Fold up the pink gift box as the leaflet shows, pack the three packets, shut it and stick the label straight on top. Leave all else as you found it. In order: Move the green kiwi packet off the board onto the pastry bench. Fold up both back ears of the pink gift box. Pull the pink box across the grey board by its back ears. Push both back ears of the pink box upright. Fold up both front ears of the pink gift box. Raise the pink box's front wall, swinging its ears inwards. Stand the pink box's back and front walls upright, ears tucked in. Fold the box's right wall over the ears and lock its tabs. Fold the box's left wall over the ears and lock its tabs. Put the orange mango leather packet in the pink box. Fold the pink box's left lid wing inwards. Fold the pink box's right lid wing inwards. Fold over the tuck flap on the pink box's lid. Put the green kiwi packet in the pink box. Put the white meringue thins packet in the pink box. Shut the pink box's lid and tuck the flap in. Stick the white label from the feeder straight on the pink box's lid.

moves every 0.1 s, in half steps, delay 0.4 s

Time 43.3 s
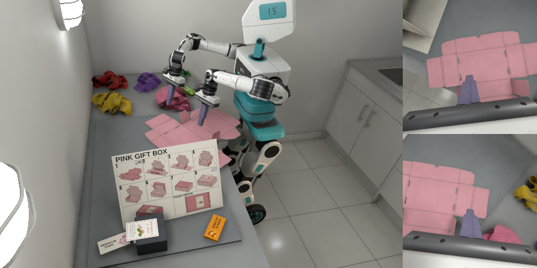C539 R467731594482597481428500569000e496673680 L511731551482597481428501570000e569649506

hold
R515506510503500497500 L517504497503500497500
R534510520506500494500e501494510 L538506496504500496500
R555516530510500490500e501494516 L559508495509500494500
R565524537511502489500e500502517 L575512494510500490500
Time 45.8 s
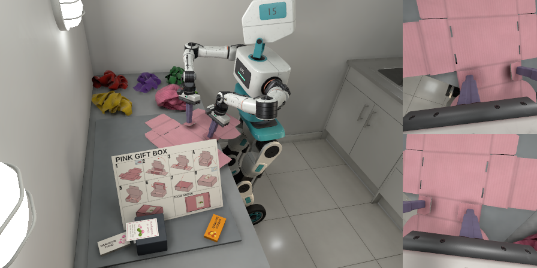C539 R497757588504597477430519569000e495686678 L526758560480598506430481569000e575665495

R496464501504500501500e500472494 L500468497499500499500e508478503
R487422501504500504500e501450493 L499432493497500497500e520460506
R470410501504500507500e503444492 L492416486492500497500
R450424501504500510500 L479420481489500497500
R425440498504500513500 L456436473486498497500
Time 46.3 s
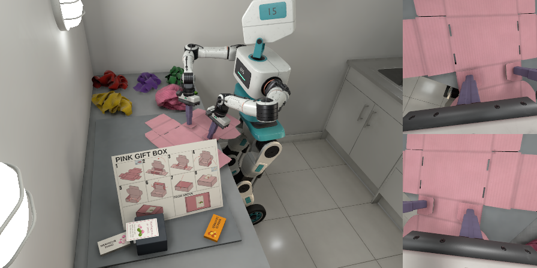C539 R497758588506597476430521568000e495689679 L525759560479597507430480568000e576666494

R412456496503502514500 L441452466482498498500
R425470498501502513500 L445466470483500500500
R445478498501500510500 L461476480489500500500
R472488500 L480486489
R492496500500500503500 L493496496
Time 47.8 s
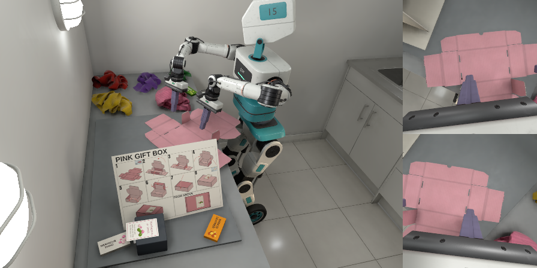C539 R475734582492598480425507566000e494675671 L515734546481598489426493567000e577653501

B500500563
L500500500 B500500554
B500500542
R499500501 B500500527
R497500503 L499500501 B500500511
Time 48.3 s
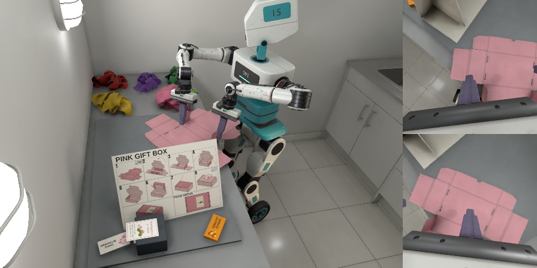C539 R489734552497598479412507546000e487675644 L536734528484598485412493546000e606653498

L497500503
hold
hold
hold
R482504510500504500500 L485506490500506500500
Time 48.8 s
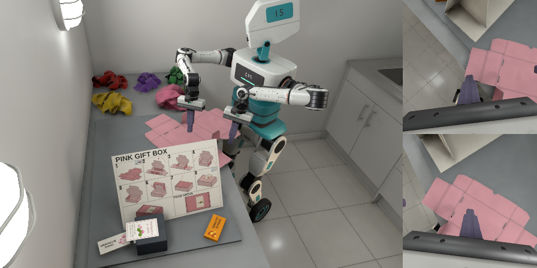C539 R498734540499598479407507536000e485675628 L548734521486598483407493536000e623653500

R459508521501508501500 L463512480499512499500
R435512533501512501500 L442518467497518497500
R420516542501516501500 L427522457497524497500
R413516546503516503500 L421524454499526496500e441518505
R412516547501516504500 L421524454497526497500
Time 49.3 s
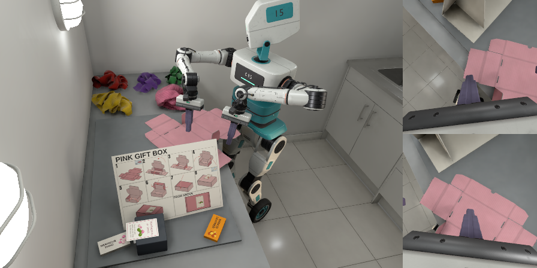C539 R495735542498598478408507538000e484675630 L545735520486598483408493539000e622653500

R412516547501518504500e487502544 L421524454496526499500
R413518546503518503500 L423528455497524497500
R415516544503516503500 L433540457497520497500
R413518546503516503500 L447554463497516500500
R412516547500518503500 L468554473499510501500
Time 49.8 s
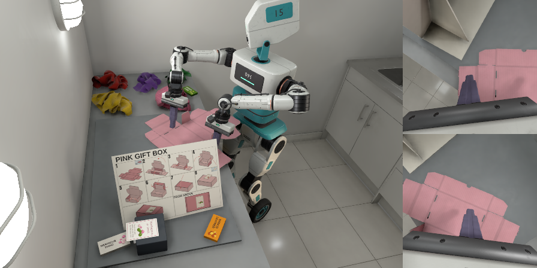C539 R473739554493598480414504551000e480678641 L525741508486598485419498558000e607658501

R415518544500518503500 L486546483e486518503
R423532536501514504500 L496526493e496506501
R435548525503510503500
R457552511501506501500 L500500500
R482546498e501516493
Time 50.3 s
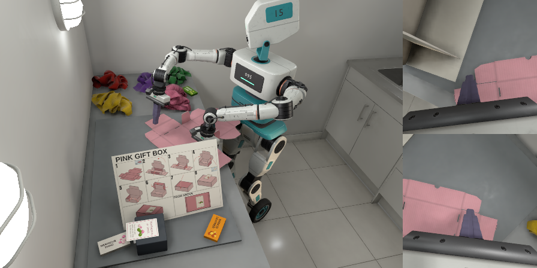C539 R449744567488598483424502565000e477680650 L511754499486598486428500570000e594669503

R494526497e501502496
R500508497
hold
hold
R500510500 L500512500
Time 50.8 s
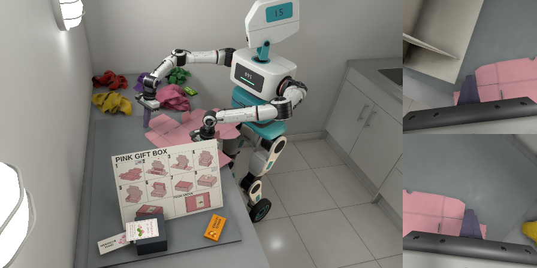C539 R437756571486598485428500570000e477686649 L511756498486598485428500570000e593670503

R501522499 L499522501
R501528499 L497528503
R503524497 L496524504
R507514493 L491516508
R511504489 L487504510
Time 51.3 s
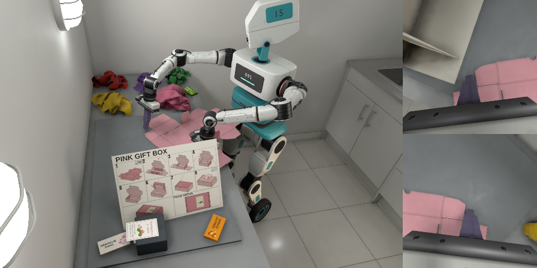C539 R437756571486598485428500570000e477686649 L511757498486598485428500570000e593671503

R510492490 L489494511
R507480493 L491480508
R509468492 L490468510
R511466489 L490466513
R510478490 L490478510
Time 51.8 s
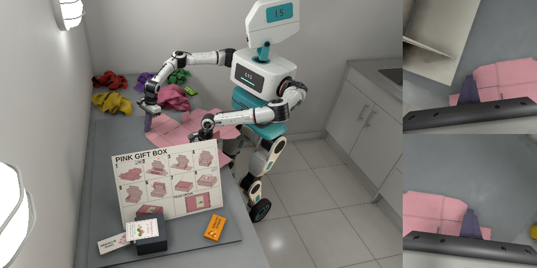C539 R438761569485598486428500570000e477688648 L509761500486598485428501570000e590673504

L493492507
L494498506
hold
R507498493 L494496506
R511486489 L490486513e494486506
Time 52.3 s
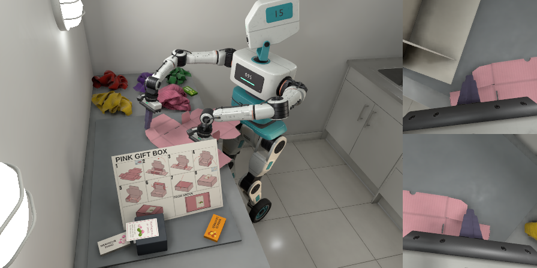C539 R439755568485598486428499570000e477685647 L508755501487598485428501570000e590671505

R519474482 L484472518
R524470476 L479468524
R529474472 L474474528
R534482466496498496500 L469482534504500504500
R537490464493498493500 L464490538506500506500
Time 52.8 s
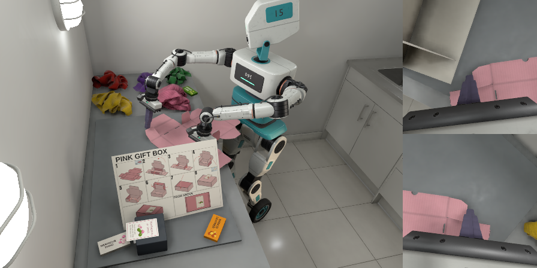C539 R440753568485598486429499570000e478684647 L507753501487598485428501570000e589669506

R534498464493500493500 L463500534506500506500
R534500466493500493500 L463500534507500507500
R536508468493500493500 L466506534507500507500
R533516468493500493500 L469514531507500507500
R530522471493500493500 L471522528507500507500e489510508
